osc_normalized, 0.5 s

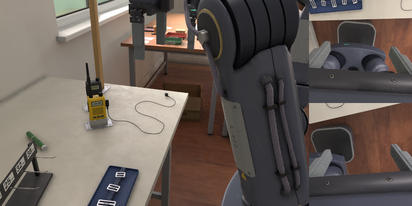R 361 -369 302, 0 0 -100, 0 -100 0, 110. L 377 -25 375, 0 0 -100, 0 -100 0, 110. Base. Camera 149 523 543, 33 -82 -46, -93 -37 0

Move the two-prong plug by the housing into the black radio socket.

[-0.007, 0.006, 0.004, 0.000, 0.000, 0.000, -1.00, -0.008, 0.007, 0.002, 0.000, 0.000, 0.000, -1.00, 0.063, -0.056, 0.000]
